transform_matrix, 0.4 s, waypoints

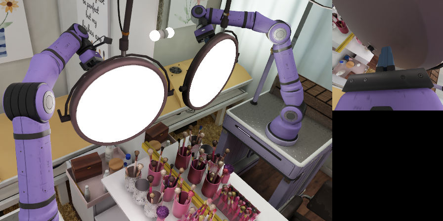R 635 310 1458, 18 -80 -57, -66 -53 53, 0. Camera 196 -520 2050, 55 56 -62, 78 -62 12
matrix: 0.725 -0.664 0.181 0.635 -0.285 -0.529 -0.799 0.310 0.627 0.528 -0.573 1.458; gripper: 0.000

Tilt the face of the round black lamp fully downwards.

matrix: 0.639 -0.758 0.133 0.632 -0.361 -0.448 -0.818 0.287 0.679 0.474 -0.560 1.450
